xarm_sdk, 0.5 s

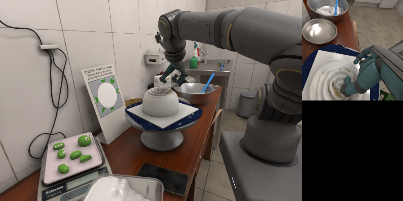R 375 -99 1026, 49 -13 -86, -78 -49 -38, 23, tips 13 15 91, 14 64 92, 5 38 52. Base. Camera 324 469 1182, 20 -91 -35, -98 -20 -3
arm.set_servo_cartesian([374.9, -98.6, 1026.5, -156.3, -20.2, -66.4])
arm.set_gripper_position(247)
arm.move_thumb(13.4, 15.0, 90.9)
arm.move_index(13.5, 64.1, 91.6)
arm.move_middle(4.9, 38.0, 52.3)
base.move(0.0, 0.0, 0.0)

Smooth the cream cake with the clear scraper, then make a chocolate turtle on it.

arm.set_servo_cartesian([399.6, -112.9, 1029.2, -159.8, -18.5, -17.6])
arm.set_gripper_position(88)
arm.move_thumb(13.4, 22.1, 89.1)
arm.move_index(14.8, 57.1, 89.6)
arm.move_middle(4.9, 38.0, 52.2)
base.move(-0.1, 0.1, 0.0)
